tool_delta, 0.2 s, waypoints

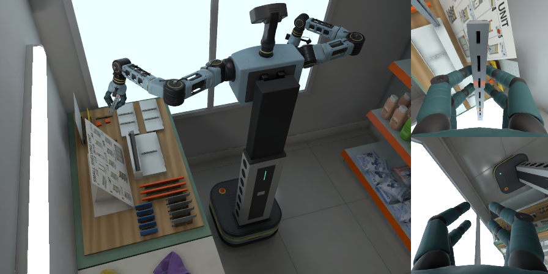R 517 1265 1862, -13 99 3, -23 -1 -97, 30, tips 19 -23 131, 19 24 131, -19 23 131, -19 -24 131. L -423 1245 1378, -29 95 -13, -96 -28 8, 13, tips 19 14 130, 19 -15 130, -19 -14 130, -19 15 130. Base. Camera 1611, 2 73 68, 100 -2 0

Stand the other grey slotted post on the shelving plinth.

R499500499501500500501t500500500i500500500m500500500r500500500 L484477491490513519487t500474486i500539473m500540471r500463474 B501500500
